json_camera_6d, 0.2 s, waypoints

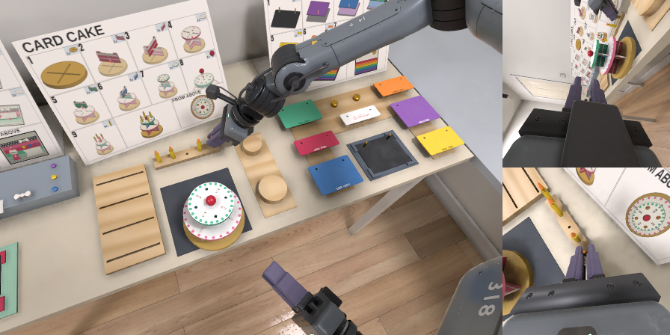R -99 -73 747, -62 36 70, 7 -86 51, 10. L 38 186 502, -72 -62 32, -5 51 86, 20. Base. Camera 646, 5 -50 -86
{"right": {"position": [-0.099, -0.073, 0.747], "rotation": [-0.785, -0.359, -0.505, 0.067, -0.859, 0.507], "gripper": 0.010}, "left": {"position": [0.038, 0.186, 0.502], "rotation": [0.695, -0.601, 0.395, -0.048, 0.509, 0.860], "gripper": 0.020}, "base": [0.000, 0.000, 0.000]}

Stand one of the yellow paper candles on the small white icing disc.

{"right": {"position": [-0.098, -0.076, 0.742], "rotation": [-0.785, -0.361, -0.504, 0.069, -0.859, 0.508], "gripper": 0.000}, "left": {"position": [0.038, 0.186, 0.502], "rotation": [0.695, -0.601, 0.395, -0.048, 0.509, 0.860], "gripper": 0.020}, "base": [0.000, 0.000, 0.000]}
